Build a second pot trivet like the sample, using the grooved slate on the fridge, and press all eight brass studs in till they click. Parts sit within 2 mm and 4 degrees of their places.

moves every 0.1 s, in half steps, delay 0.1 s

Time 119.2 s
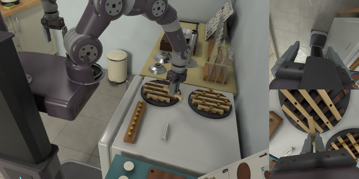C539 R555658448499600494575505565013e516548431 L402619503500600501596500473094e386506464

R480498586500460504500
R480498586500462504500
R480498586500462504500
R481500582502464504500
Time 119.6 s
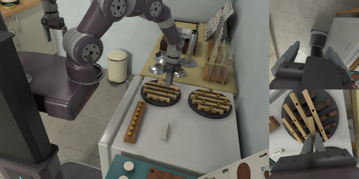C539 R551658467498600491554508584013e514552442 L402619503500600501596500473094e386506464

R484506573502468502500
R488510557502474502500
R492512535502484502500
R494512515500492500500
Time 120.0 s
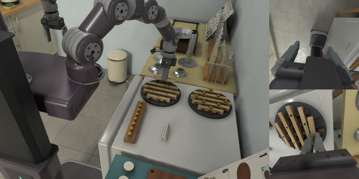C539 R548660483497600491531510595013e511558450 L402619503500600501596500473094e386506464

hold
hold
hold
R498498500
hold
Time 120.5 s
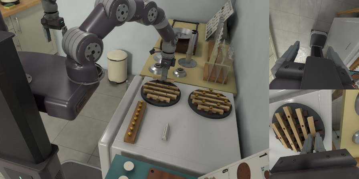C539 R548661484498600490529510595013e511560452 L402619503500600501596500473094e386506464

hold
R500504498
R500512498
R500516498
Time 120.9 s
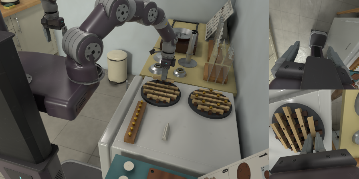C539 R548662484498600490529510595013e511561452 L402619503500600501596500473094e386506464

R500514498
R498512498
R498510498
R498506500
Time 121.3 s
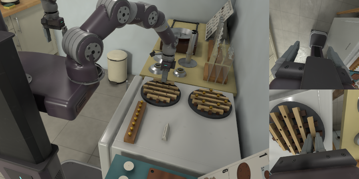C539 R548665484498599490529510595013e512564452 L402619503500600501596500473094e386506464

R500502502
R500500502502502498500
hold
R500500502506500499500
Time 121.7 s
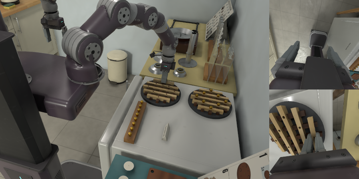C539 R549666484498600490530510595013e512565452 L402619503500600501596500473094e386506464

R500502502508500497500
R500502500511500495500
R500500500511500495500
R500500500508500497500
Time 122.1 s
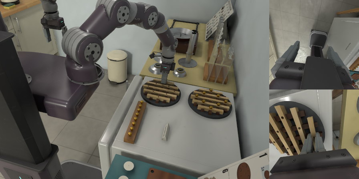C539 R548667484499600495530505595013e512564451 L402619503500600501596500473094e386506464

R500500500506500499500
R500498500504500498500
hold
hold
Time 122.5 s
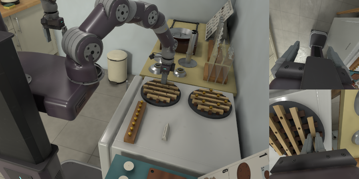C539 R548667484500600500530500595013e512562450 L402619503500600501596500473094e386506464

R498498498
hold
hold
hold
R498498500500500500511
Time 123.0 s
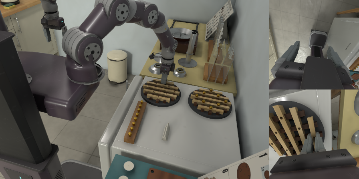C539 R548667484501600500530500595013e512562450 L402619503500600501596500473094e386506464

hold
hold
R498498498
hold
R498490498
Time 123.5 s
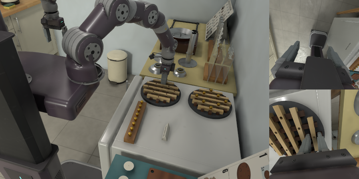C539 R549667484501600500530500595024e512562450 L402619503500600501596500473094e386506464

R496480498500502500500
R491472489502508500500
R482468478502514500500
R472474463500522500500
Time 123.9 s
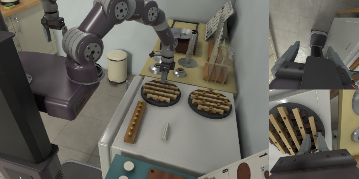C539 R548664483500600501533499594024e511559449 L402619503500600501596500473094e386506464

R463484450498530500500
R460492443498536500500
R458496441500538500500
R456498439500538502500
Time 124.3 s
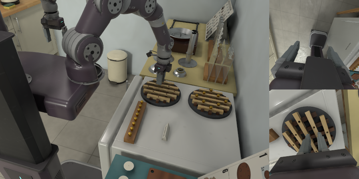C539 R541661473501600501553499585024e508550444 L402619503500600501596500473094e386506464

R454498439500538502500
R456498439500538500500
R456498439498538500500
R456498439498538502500
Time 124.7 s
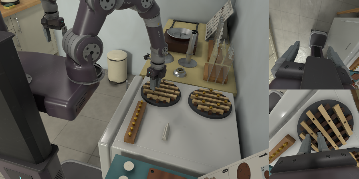C539 R532661460501600501574498567024e505544438 L402619503500600501596500473094e386506464

R456498439500538502500
R456498439500538500500
R456498439498538500500
R458498441498536502500
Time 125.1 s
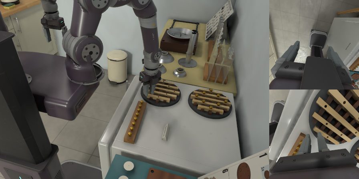C539 R523661448501600501590499544024e502539433 L402619503500600501596500473094e386506464

R463498448500532502500
R470498461500524500500
R479498474500516500500
R488498485498508500500
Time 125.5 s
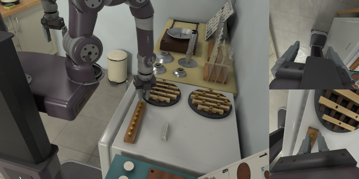C539 R516661438500600501597499524024e501537428 L402619503500600501596500473094e386507464

R497498494e494502495 Le502500500
hold
hold
R498502498
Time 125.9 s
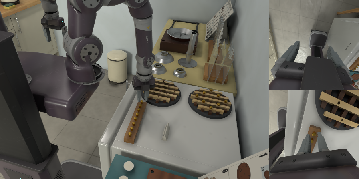C539 R516661437500600500598500522024e500537427 L402619503500600501596500473094e386506464

R498508498
R498514500
R498518500
R498516498
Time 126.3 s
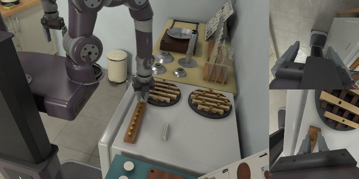C539 R516663437500600500598500522024e500538427 L402619503500600501596500473094e386506464

R498510498
hold
hold
R498498498500500500476
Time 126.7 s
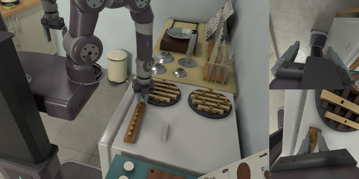C539 R516666437500600500598500522024e501541428 L402619503500600501596500473094e386506464

hold
hold
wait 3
R498488500
R498476500
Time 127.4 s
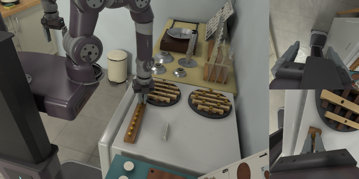C539 R516666437500600500598500522013e501541428 L402619503500600501596500473094e386506464

R500456500
R504444500
R523446511
R544460523
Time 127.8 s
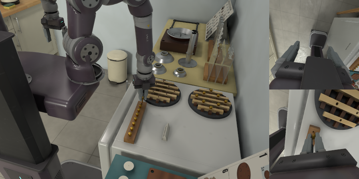C539 R516658438501600500598499522013e498534426 L402619503500600501596500473094e386506464

R566480537
R580496545
R587504548502500500500
R590504546
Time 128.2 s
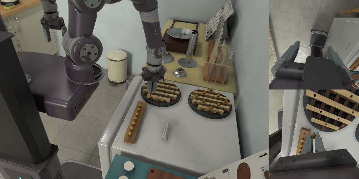C539 R529653444500600499598500522013e502534428 L402619503500600501596500473094e386506464

R588502546
R587500548
R585502548
R582502545
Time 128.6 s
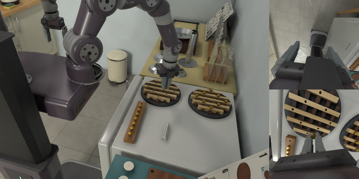C539 R545654453499600500598501522013e511542432 L402619503500600501596500473094e386506464

R565502535
R544500523
R521498510
hold
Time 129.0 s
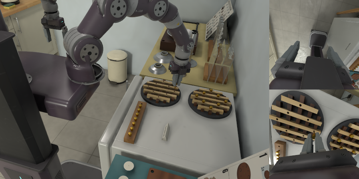C539 R561655462499600500598501522013e518550436 L402619503500600501596500473094e386506464

hold
hold
R491504493
R487512489
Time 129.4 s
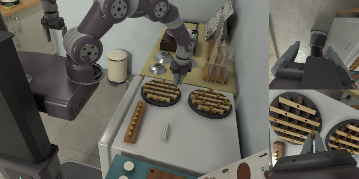C539 R562654463500600500598500522013e518550436 L402619503500600501596500473094e386506464

R487516491
R491518493
R494518497
R498520498
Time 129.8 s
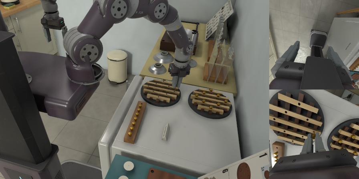C539 R560658461500600500598500522013e518551436 L402619503500600501596500473094e386506464

R498520500
R498522498
R498520500
R498520498
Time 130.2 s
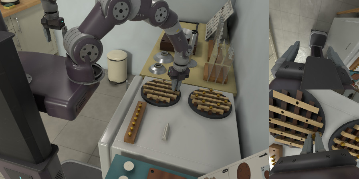C539 R560663461500600500598500522013e519555436 L402619503500600501596500473094e386506464

R498518500
R498516500
hold
hold
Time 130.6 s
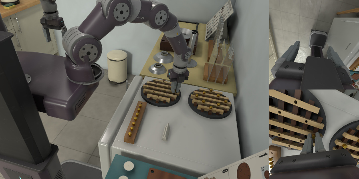C539 R560665461500600501598500522013e520558437 L401619503501600501596500473094e386506464

R500504500
R500494500
R500490500
hold
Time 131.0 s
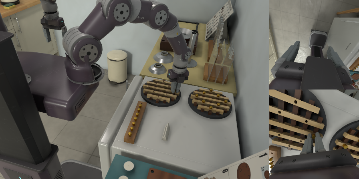C539 R560665461500600500598500522013e519557437 L402619503500600501596500473094e386507464

hold
R496496498
hold
hold
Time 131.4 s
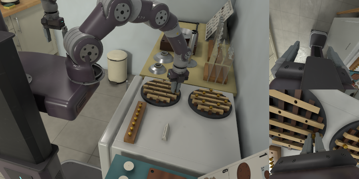C539 R560665461500600500598500522013e519557437 L402619503500600501596500473094e385506464

hold
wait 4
R498496498500500500512
hold
hold
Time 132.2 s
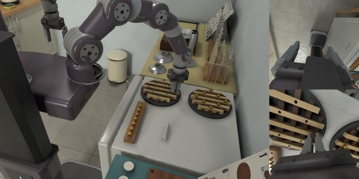C539 R560665461500600500598500522013e519557437 L402619503500600501596500473094e386506464

hold
hold
R498490500
R498478500
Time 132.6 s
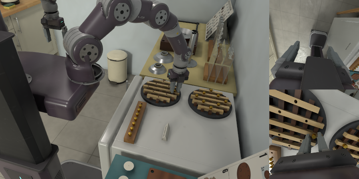C539 R560665461500600500598500522025e519557437 L402619503500600501596500473094e386506464

R490468495500502500500
R477462485500506500500
R459470473500512500500
R440482461498518500500
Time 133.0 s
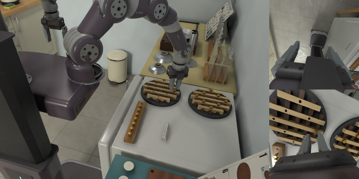C539 R558660460500600500598500520025e518551435 L402619503500600501596500473094e386506464

R425494452498520500500
R418502445500524500500
R416506442500526500500
R414506442500526502500
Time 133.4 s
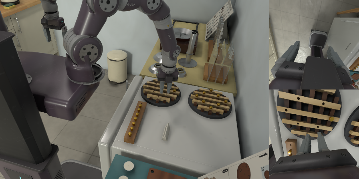C539 R544658451501600500600499506025e511543431 L402619503500600501596500473094e386506464

R414506444500524502500
R414506444498524502500
R419506447498524500500
R425504450500522500500
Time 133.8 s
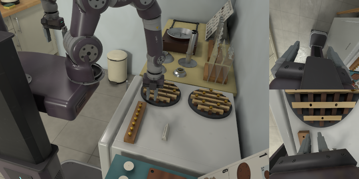C539 R525660438500600500599500486025e505538427 L402619503500600501596500473094e386506464

R440504459500518502500
R457502471500512502500
R476500483500506500500
hold
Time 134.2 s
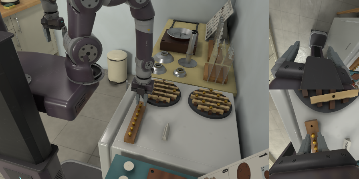C539 R515661431500600500597500475025e502536424 L402619503500600501596500473094e386506464

hold
hold
hold
R500504500
R500508500
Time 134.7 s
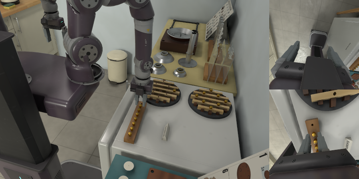C539 R514661430500600500597500474025e501536423 L402619503500600501596500473094e386506464

R498512500
R498512500
R498512500498500502500
R500508498
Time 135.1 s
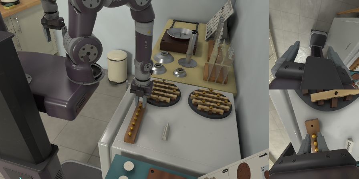C539 R514664430500600500597500474025e502538424 L402619503500600501596500473094e386506464

R498504498500500500500
hold
hold
R498498500500500500476
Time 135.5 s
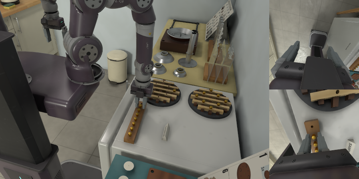C539 R514665430499600500597500474025e503539425 L402619503500600501596500473094e386506464

hold
hold
hold
hold
hold
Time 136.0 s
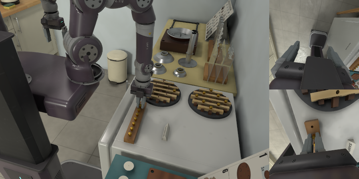C539 R514665430499600499597500474012e503539425 L402619503500600501596500473094e386506464

R498488498
R500474498
R500456500
R506444505
R520450518
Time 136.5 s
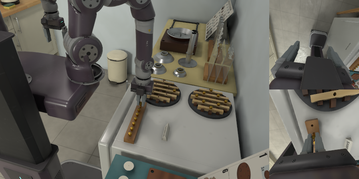C539 R514661430500600500597500474012e501535424 L402619503500600501596500473094e386506464

R540464535500500500500
R561484549
R574498558
R577504565
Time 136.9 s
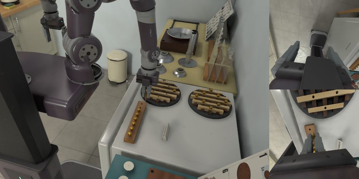C539 R522653437500600499597500474012e501531425 L402619503500600501596500473094e386506464

R577504565
R576504563
R572502558
R557502547
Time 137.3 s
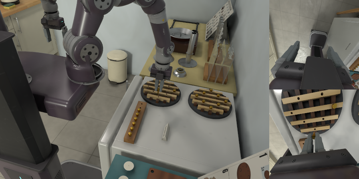C539 R538654450499600499597501474012e508537432 L402619503500600501596500473094e386506464

R539500532
R518498516
hold
R498498498
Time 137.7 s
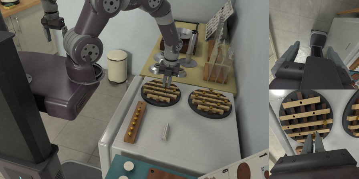C539 R547655458499600499597500474012e512542435 L402619503500600501596500473094e386506464

hold
hold
hold
R503504492
R506512485502502500500
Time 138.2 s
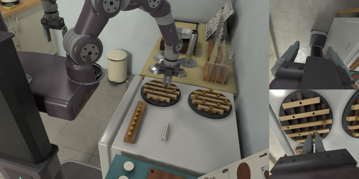C539 R547655458500600499596500474012e512542435 L402619503500600501596500473094e386506464

R506516485
R503518490
R501518494
R498520498
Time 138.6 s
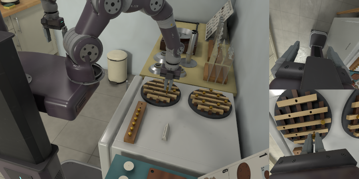C539 R549658456499600500596501473012e514545434 L402619503500600501596500473094e386506464

R498520500
R498522500
R498522498
R496522498
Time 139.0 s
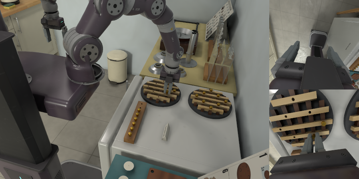C539 R549662456499600500596501473012e515549435 L402619503500600501596500473094e386506464

R498518498
R498522498500500498500
hold
R500518498
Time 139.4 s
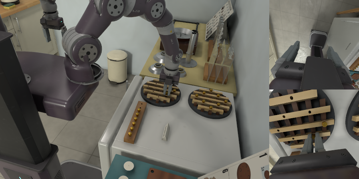C539 R549665456500600501596500473012e516551435 L401619503501600501596500473094e386506464

R500508498
R500498498
R500496498
hold
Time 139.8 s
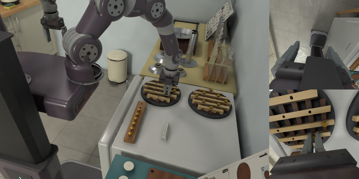C539 R549665456500600500596500473012e516551435 L402619503500600501596500473094e386507464

hold
R500492498
hold
R500490498
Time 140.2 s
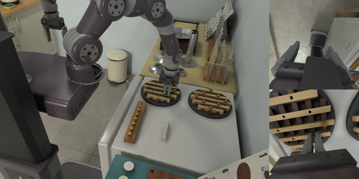C539 R549665456500600500596500473012e515550435 L402619503500600501596500473094e386506464

hold
hold
R496496498
hold
hold
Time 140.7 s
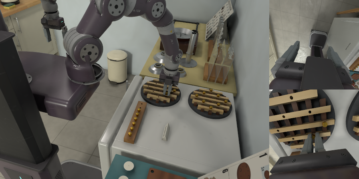C539 R549665456500600500596500473012e515550435 L402619503500600501596500473094e386506464

hold
R498498500
hold
hold
hold
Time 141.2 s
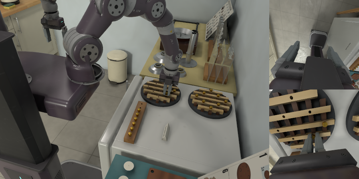C539 R549665456500600500596500473012e515550435 L402619503500600501596500473094e386506464

R498498498500500500512
hold
hold
hold
R498494500
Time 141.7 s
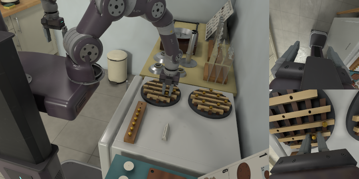C539 R549666455500600500596500473024e516550435 L402619503500600501596500473094e386506464

R498482500
R494470495
R484464484
R469466472
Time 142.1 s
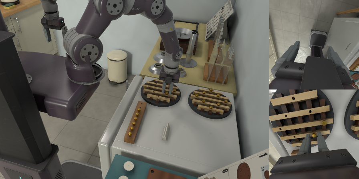C539 R548662455500600500596500473024e515548435 L402619503500600501596500473094e386506464

R448478456
R434490442
R423500433
R417504431
